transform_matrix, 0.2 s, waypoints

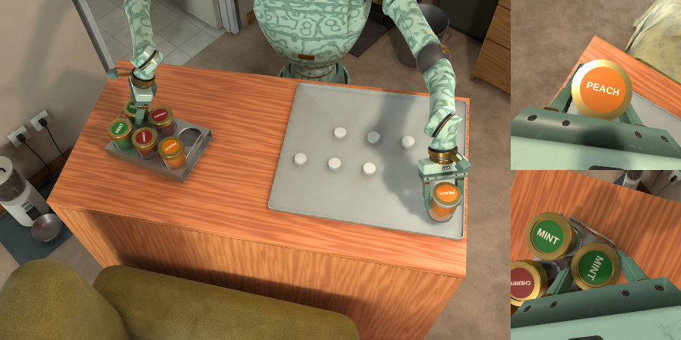R 602 -453 86, 23 -36 -91, -84 -53 0, 74. L 757 468 83, 53 19 -83, 32 -95 -1, 68. Base. Camera 1493 250 1297, -51 -20 -84, -23 97 -9
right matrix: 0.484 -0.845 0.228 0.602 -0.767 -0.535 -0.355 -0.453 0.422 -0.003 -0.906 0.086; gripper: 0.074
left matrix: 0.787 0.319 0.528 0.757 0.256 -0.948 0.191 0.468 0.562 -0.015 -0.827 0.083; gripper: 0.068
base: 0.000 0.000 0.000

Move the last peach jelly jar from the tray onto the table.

right matrix: 0.482 -0.845 0.231 0.601 -0.768 -0.535 -0.352 -0.454 0.422 -0.008 -0.907 0.085; gripper: 0.089
left matrix: 0.795 0.277 0.540 0.746 0.226 -0.961 0.161 0.443 0.563 -0.007 -0.826 0.086; gripper: 0.056
